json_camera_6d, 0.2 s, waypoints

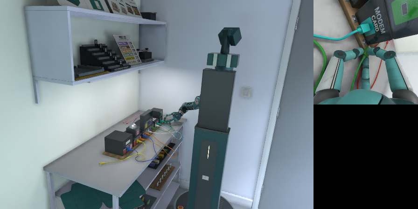R 86 162 2209, -87 41 26, -10 -68 72, 13, tips 0 -15 152, 11 7 151, -14 8 151. Base. Camera 1671, 4 -95 -30
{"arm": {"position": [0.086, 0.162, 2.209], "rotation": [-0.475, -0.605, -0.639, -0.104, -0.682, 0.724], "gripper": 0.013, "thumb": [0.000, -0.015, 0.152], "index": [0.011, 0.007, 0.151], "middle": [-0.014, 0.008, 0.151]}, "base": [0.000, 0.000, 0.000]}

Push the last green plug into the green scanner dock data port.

{"arm": {"position": [0.087, 0.162, 2.207], "rotation": [-0.478, -0.604, -0.637, -0.105, -0.681, 0.725], "gripper": 0.000, "thumb": [0.000, -0.006, 0.147], "index": [0.001, 0.001, 0.145], "middle": [-0.002, 0.001, 0.146]}, "base": [0.000, 0.000, 0.000]}
